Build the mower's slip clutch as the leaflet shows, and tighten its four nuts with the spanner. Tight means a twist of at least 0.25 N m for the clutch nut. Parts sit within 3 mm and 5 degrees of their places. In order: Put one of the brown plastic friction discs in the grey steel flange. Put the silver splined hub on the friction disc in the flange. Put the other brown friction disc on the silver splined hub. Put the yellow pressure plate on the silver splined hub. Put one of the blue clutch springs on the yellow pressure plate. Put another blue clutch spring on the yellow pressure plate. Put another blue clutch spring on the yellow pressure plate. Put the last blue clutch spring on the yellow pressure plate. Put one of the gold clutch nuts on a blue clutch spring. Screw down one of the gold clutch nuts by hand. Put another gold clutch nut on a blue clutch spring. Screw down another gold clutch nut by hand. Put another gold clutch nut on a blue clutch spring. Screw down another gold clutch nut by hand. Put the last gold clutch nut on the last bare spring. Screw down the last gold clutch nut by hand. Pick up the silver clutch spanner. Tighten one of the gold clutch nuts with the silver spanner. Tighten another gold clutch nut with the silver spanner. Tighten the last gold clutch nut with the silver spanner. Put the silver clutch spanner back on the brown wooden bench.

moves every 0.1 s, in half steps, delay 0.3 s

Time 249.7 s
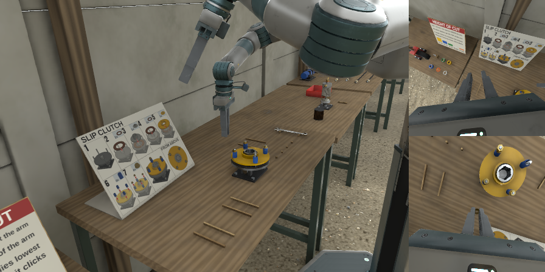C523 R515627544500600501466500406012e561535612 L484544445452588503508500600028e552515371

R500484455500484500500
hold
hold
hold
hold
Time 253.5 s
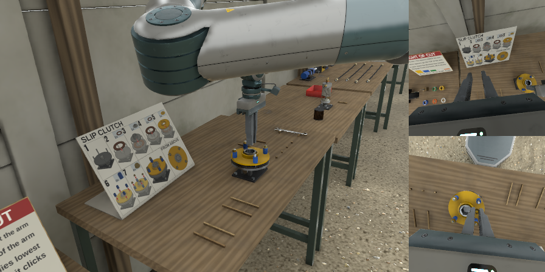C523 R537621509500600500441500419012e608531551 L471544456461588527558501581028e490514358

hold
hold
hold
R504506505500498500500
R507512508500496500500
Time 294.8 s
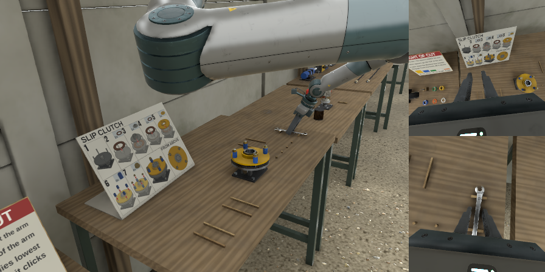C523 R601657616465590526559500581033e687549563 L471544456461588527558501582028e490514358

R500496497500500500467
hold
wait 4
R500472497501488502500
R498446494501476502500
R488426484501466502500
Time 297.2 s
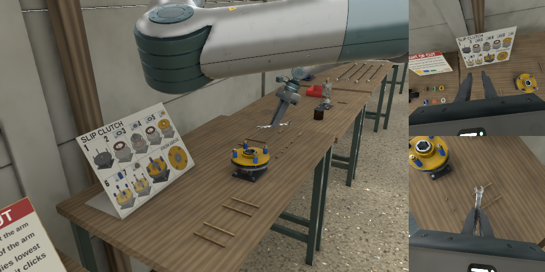C523 R570633581458590487469500595013e675542567 L471544456461588527558501582028e490514358

R436472420500454500500
R439474423500452500500
R444476429500454500500
R455480439500460500500
R466490455500472500500
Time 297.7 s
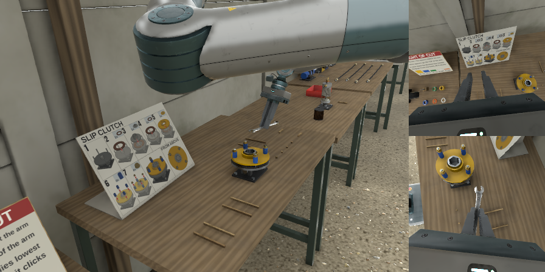C523 R556628564465590473438500579013e660544566 L471544456461588527558501582028e491514358

R478502469500484500500
R490516482
R498524491
R500522497
R502514499
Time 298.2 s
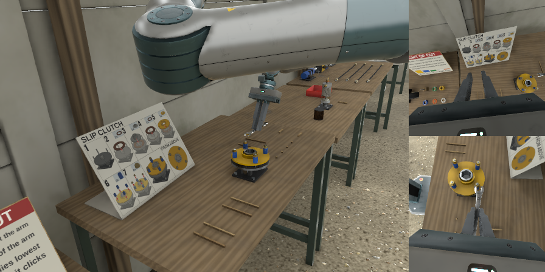C523 R548627555472590467424500565013e649545565 L471544456461588527558500582028e490514358

hold
R502500499
hold
hold
hold
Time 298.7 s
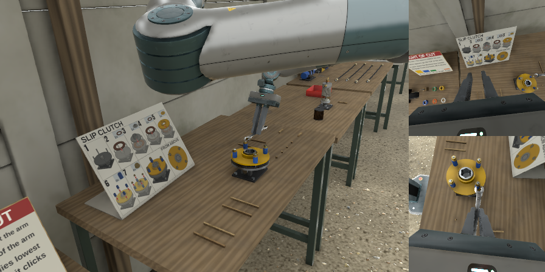C523 R548631554472590467424500565013e649547564 L471544456461588527558500582028e491514358

hold
hold
R503498500
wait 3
R502496496
R501496492
R498496486
R496498483
R494498481
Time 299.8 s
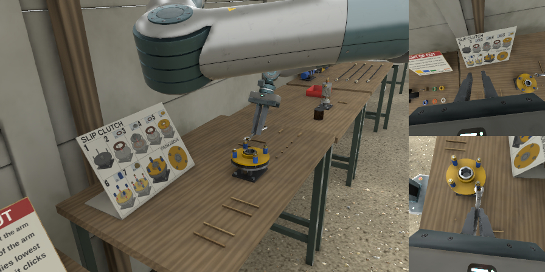C523 R548631554472590467424500565013e649547564 L471544456461588527558500582028e490514358

R494498481
R496498483
R497498484
hold
R500498494
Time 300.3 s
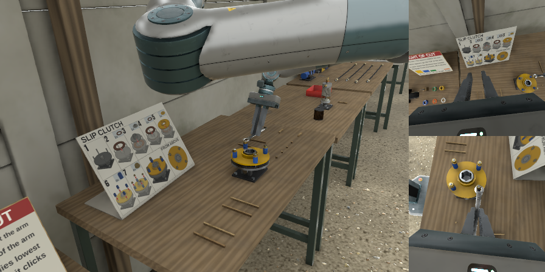C523 R547631551471590467424500565013e648547563 L471544456461588527558500582028e490514358

hold
hold
R509498492500514500500
R517498486500530500500
R520498480500542500500
R520496477498544501500
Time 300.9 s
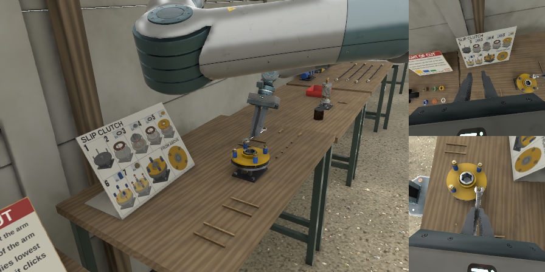C523 R546631550471590467424500565013e648547563 L471544456461588527558500582028e491514358

R519496476497544500500
R518496474497544500500e528498505
R516496473497544500500
R515496471497544500500
R514498470497544500500
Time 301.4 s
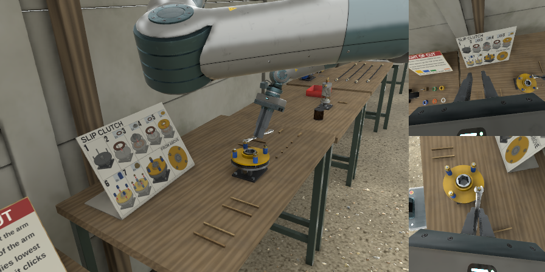C523 R550631546463590478447499585013e658547565 L471544456461588527558500582028e491514358

R511498470497546500500
R509498468498546501500
R508498469498544501500
R505498472496538501500
R504498478496530501500
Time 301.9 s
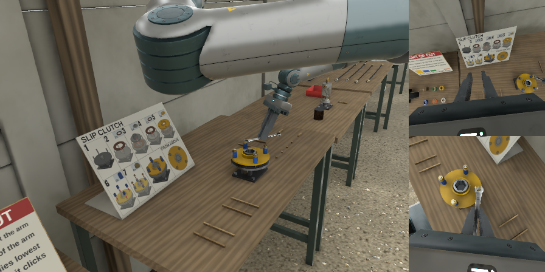C523 R552631541458590491478499597013e662549564 L471544456461588527558500582028e490514358

R503500485
R502500490498510501500
R502500493
hold
hold
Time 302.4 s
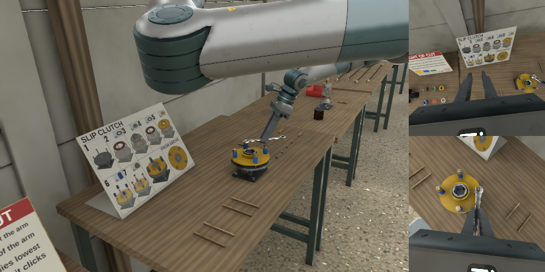C523 R553631537456590500499500600013e662553563 L471544456461588527558500582028e490514358

R503500500499494498500
R502498506499486498500
R503498510499482498500
R508496512500484500500
R518490511e511480509
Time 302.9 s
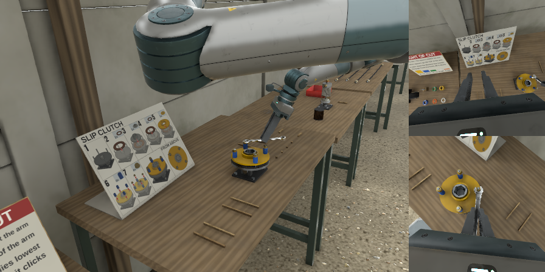C523 R553631537456590499498500600013e662553563 L471544456461588527558500582028e490514358

R530482511
R538468501
R545458491500498500500
R554462474
R567476461500496500500
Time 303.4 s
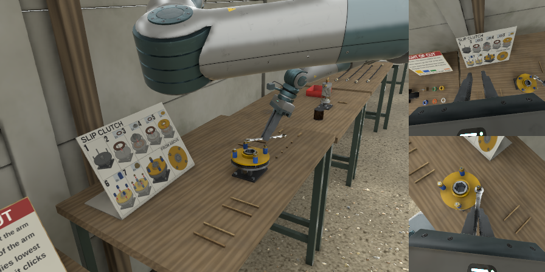C523 R556629539456590495490500599013e666548565 L471544456461588527558500582028e491514358

R576496453
R574508452500496500500
R560516459
R540522470
R520526480
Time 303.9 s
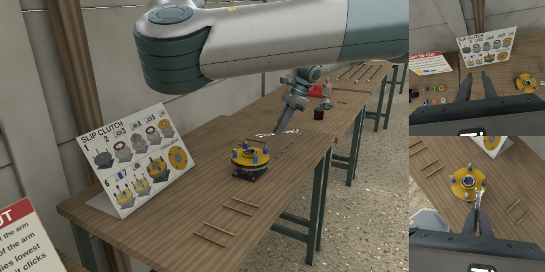C523 R569624533456590495488500599013e678546565 L471544456461588527558500582028e490514358

R508526491e496508498
R503520495
R502512499
hold
hold
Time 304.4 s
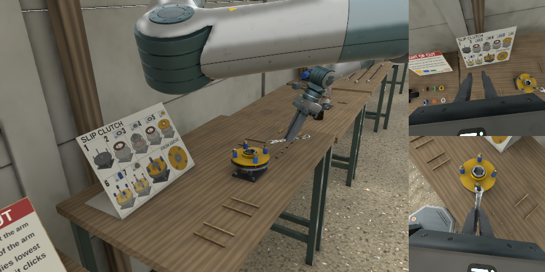C523 R575629528456590494487500599013e681548564 L471544456461588527558500582028e490514358

hold
hold
R497498497500498503500
R492498497498498504500
R488498495
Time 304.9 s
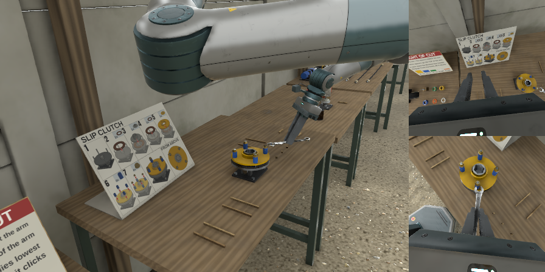C523 R575631528456590494487500599013e680548564 L471544456461588527558500582028e490514358

R485498492500500503500
R484498490
R484498490
R485498492
R489500494
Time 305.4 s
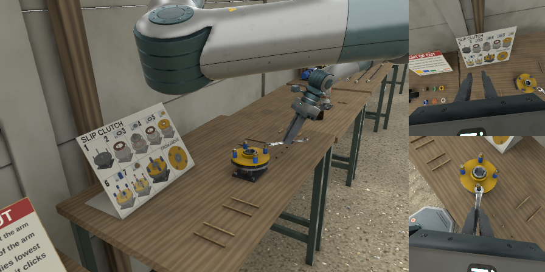C523 R573631527455589493486500599013e679550564 L471544456461588527558500582028e490514358

R493500495
hold
hold
hold
R504498489500516500500
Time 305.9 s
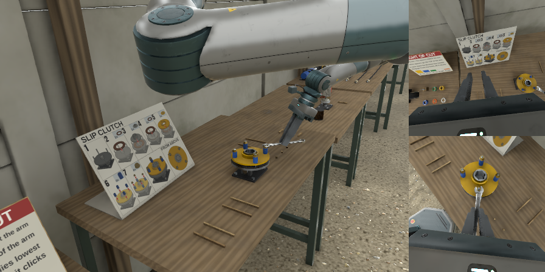C523 R570631526455589493486500599013e676551564 L471544456461588527558500582028e490514358

R504498480500530500500
R503498473500542500500
R501496470500544500500
R499496472498544501500
R496496471498544501500
R494496471498544501500e460548471
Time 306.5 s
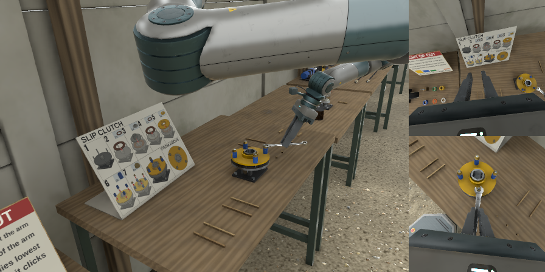C523 R571631522455589504507500600013e675558561 L471544456461588527558500582028e490514358

R494496471498544501500e454548468
R491498471498544501500e450548467
R489498472498544501500
R488498474498546501500
R486498475498544501500
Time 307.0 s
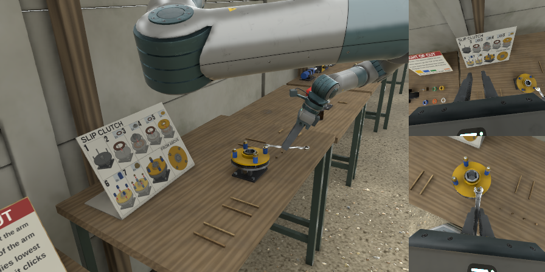C523 R570631517458589518539499592013e667568554 L471544456461588527558500582028e490514358

R486498478498538501500
R490498482498530501500
R492498488498520501500
hold
hold
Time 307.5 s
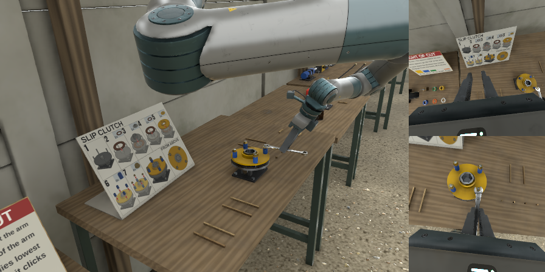C523 R567631512465589529564500577013e657578546 L471544456461588527558500582028e490514358

hold
R503498503500492500500
R507498505500486500500
R517498504500484500500
R524494498500488500500
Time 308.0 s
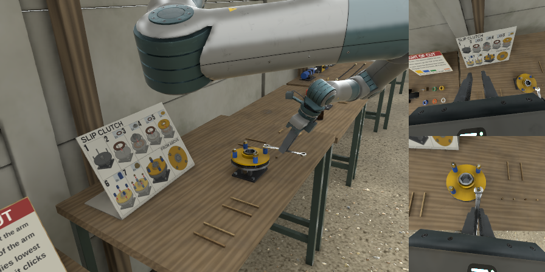C523 R567631512465589530566500575013e655579545 L471544456461588527558500582028e490514358

R529480491
R526466488500496500500
R514466485500492500500
R498476483500484500500
R482488473500472500500
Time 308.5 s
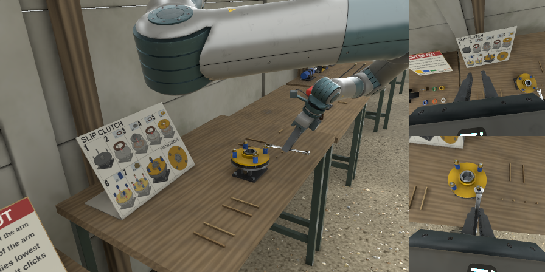C523 R571628511463589527560500580013e660577547 L471544456461588527558500582028e490514358

R471494464500464500500e476482512
R466498458500458500500e474480512
R466498461500458500500
R474504467500468500500
R482510476500478500500
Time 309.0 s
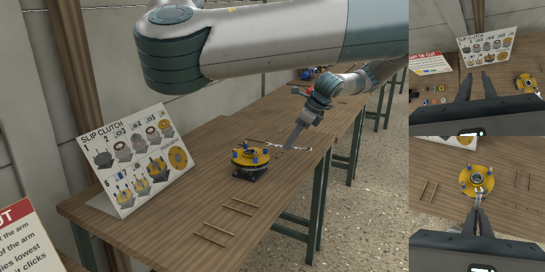C523 R567625505459589520543500590013e657574549 L471544456461588527558500582028e490514358

R491520487
R498524494
R502522499
R502516499
hold
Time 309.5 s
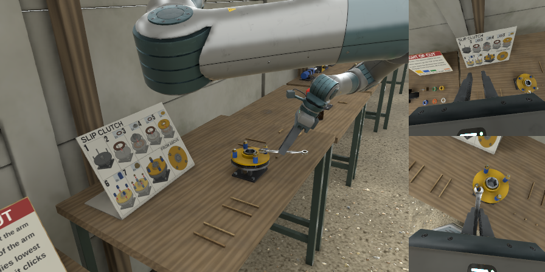C523 R563629501456589513528500596013e655573549 L471544456461588528558500582028e490514358

hold
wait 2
R500498500500500503500
R496498498501502504500
R490498498501502504500
R487496498
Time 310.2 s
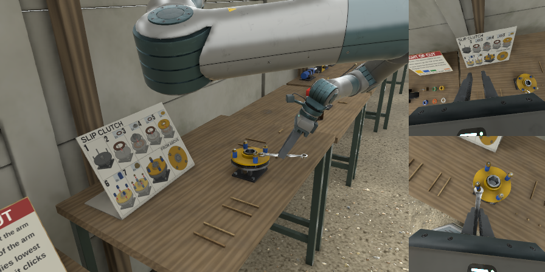C523 R563631501456589513528500596013e655574549 L471544456461588527558500582028e490514358

R484498500
R484498500
R483498499
R486498499
R492498499
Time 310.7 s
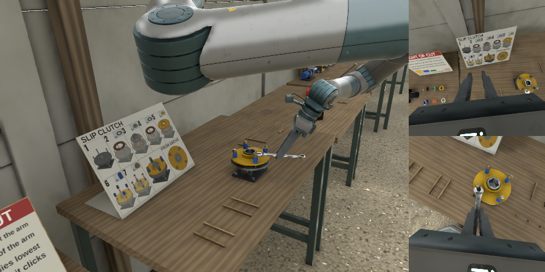C523 R560631501455588513529500596013e654575548 L471544456461588527558500582028e490514358

hold
hold
hold
hold
hold
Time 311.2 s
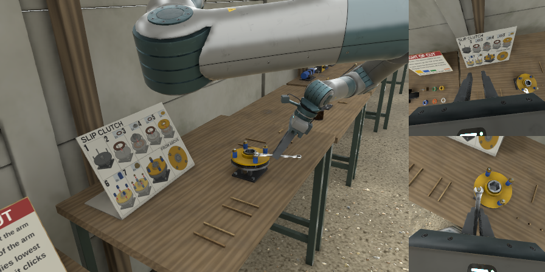C523 R557631501455588514529500596013e652575547 L471544456461588528558500582028e490514358

R503500500
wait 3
R501498492500514500500
R498498483500530500500
R495498476501542502500e454542450
R492498475501544502500e447540445
R489498475500544500500e440528452
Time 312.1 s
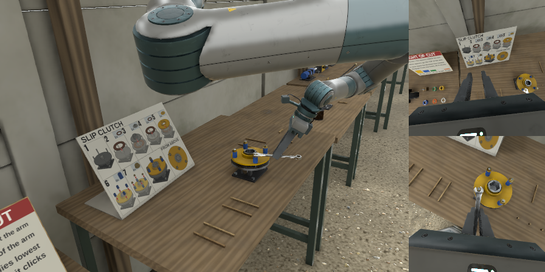C523 R557631500455588515532500595013e650577545 L471544456461588527558500582028e490514358

R488498476498544501500e431514459
R486498478498544501500e426504463
R485498479498546501500e428502462
R483498480498546501500e428500459
R482498482498546501500e429496461
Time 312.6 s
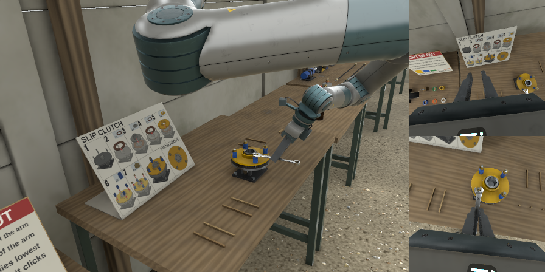C523 R555631495463588529561500579013e637583535 L471544456461588527558500582028e490514358

R480498483498546501500e429490464
R480498483500544500500e430488462
R481498487500538500500e441488469
R487498490501530502500e455490475
R490498495500520503500e473494487
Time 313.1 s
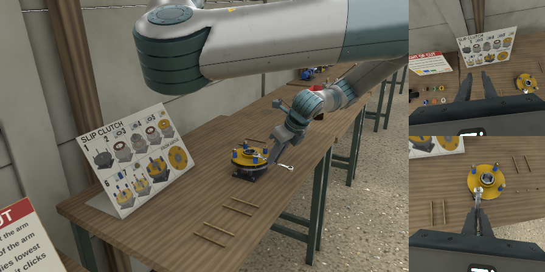C523 R551631491473588539582500558013e625583528 L471544456461588528558500582028e490514358

Re486496493
hold
hold
hold
R504498502500494503500e499484517
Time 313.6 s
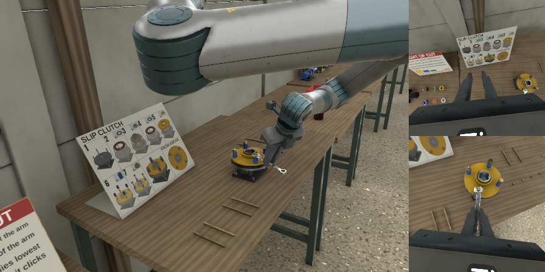C523 R549631489481588544591499541013e616581524 L471544456461588528558500582028e490514358

R510496502500488503500e496470532
R519496497500486500500e496468535
R525494489499488498500e492472525
R525478486e484470519
R516462488500498500500e469456519
R489450509500502500500e455432528
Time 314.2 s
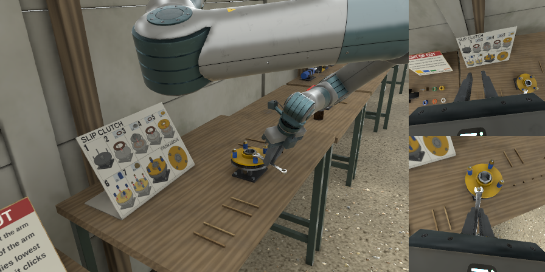C523 R550631489478588542589500546013e615577528 L471545456461588528558500582028e490514358

R458454534500504500500e443408535
R426474556499506498500e439392537
R415498560499508498500e440392528
R424516547e447412512
R447526527e459442498
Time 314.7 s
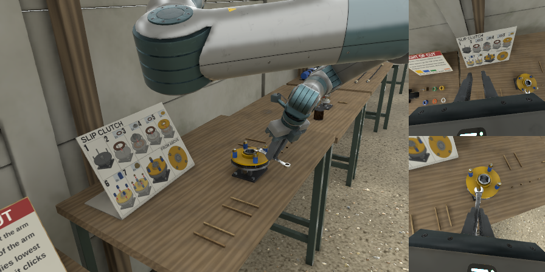C523 R548623490477588542589500547013e606562534 L471544456461588528558500582028e490514358

R474530509500502503500e478476493
R491530502e491498492
R500524500
R503516500
hold
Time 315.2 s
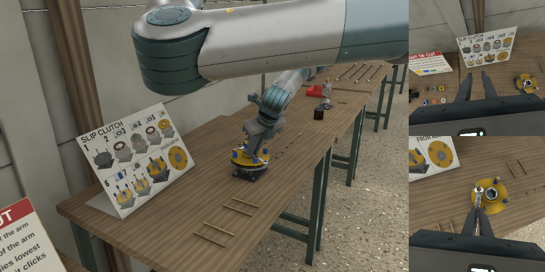C523 R535628498480588543590500543013e598550535 L471544456461588528558500582028e490514358

hold
hold
hold
R500498503500498500500
R498498507
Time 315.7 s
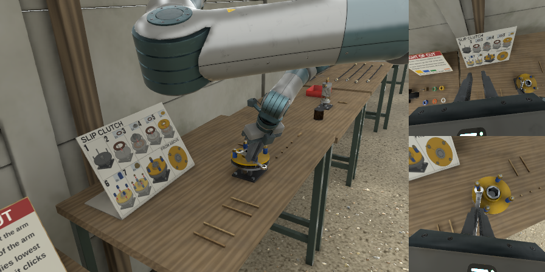C523 R534631498479588543590500543013e598551535 L471544456461588528558500582028e490514358

R494496511503498500500
R492496512
R492498512
R490498513
R490498513
R492498512
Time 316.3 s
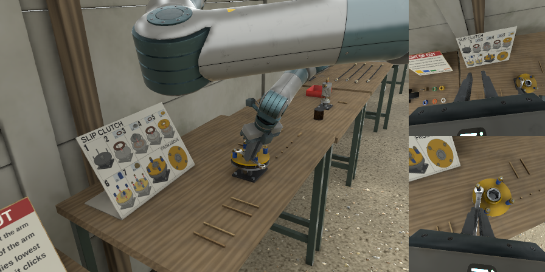C523 R533631500479587544590500544013e598551535 L471544456461588528558500582028e490514358

hold
R501498504
hold
hold
hold
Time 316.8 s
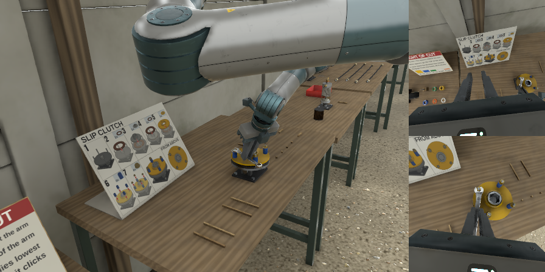C523 R531631502479587544590500544013e598550535 L471544456461588528558500582028e490514358

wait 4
R495496497500514500500
R486496493500530500500
R479498491500542500500
R478498493500544500500
R476498494498544501500
R476498497498544501500
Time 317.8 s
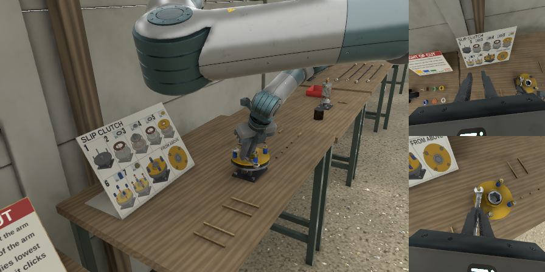C523 R529631501484588545594499535013e596551533 L471544456461588527558500582028e490514358

R475498498500546503500
R476500500501544502500
R476500502501546502500
R474498504501546502500
R476498505501546502500
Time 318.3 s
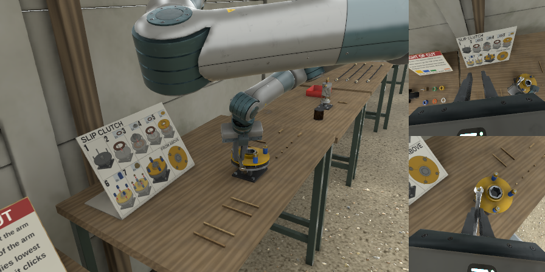C523 R523631500501588548600499499013e588554519 L471544456461588528558500582028e490514358

R477498507501544502500
R481498509501538502500
R485498507501530502500
hold
R498498504500510503500
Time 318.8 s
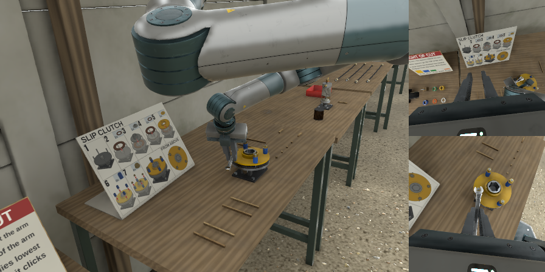C523 R517631500516588545595499468013e581554507 L471544456461588528558500582028e490514358

hold
hold
hold
R506498500501494502500
R511498498501488502500
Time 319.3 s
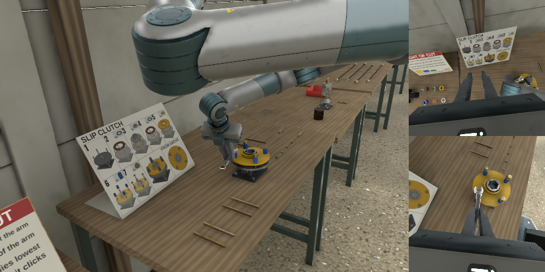C523 R516631501519588544592499461013e580553505 L471544456461588528558500582028e490514358

R512498490501484502500
R511494482500488500500
R508480472
R506468474
R510462499500496500500
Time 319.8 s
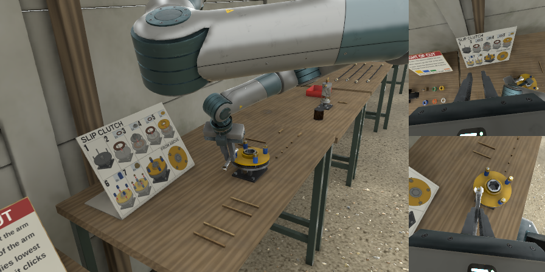C523 R517631500515588546595501468013e581554508 L471544456461588528558500582028e490514358

R513464536500492500500
R522468581500486500500
R529470610499482498500
R535472626500480500500
R534470632500480500500
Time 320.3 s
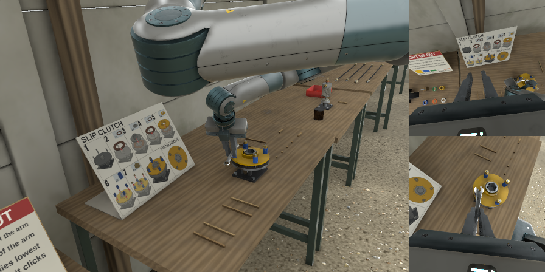C523 R519624502513588546596500472013e583551514 L471544455461588528558500582028e490514358

R536472630502480499500
R534470629502480499500
R534470629500480500500
R534470632500480500500
R535472633500480500500
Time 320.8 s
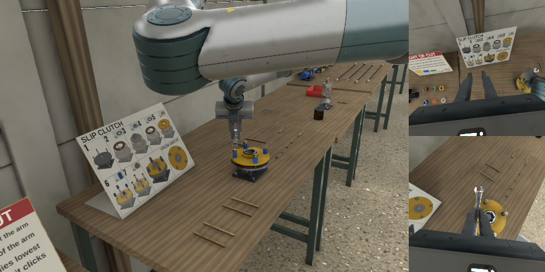C523 R526619530506588548599500487013e596545536 L471544456461588528558500582028e491514358

R537474632500478500500e571458571
R537476629500478500500e575462565
R539476630501478502500e575464559
R540480629500480500500
R540480629501480502500
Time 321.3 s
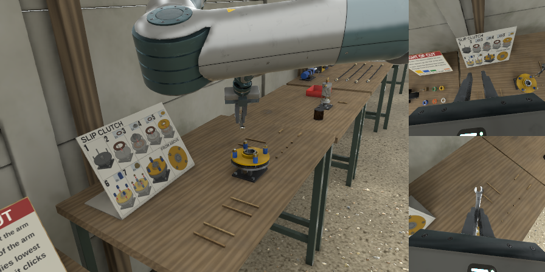C523 R533613558499588548600500503013e613537553 L471544456461588528558500582028e490514358

R544484628500480500500
R543488621501480502500
R532492586501486502500
R517494544
hold
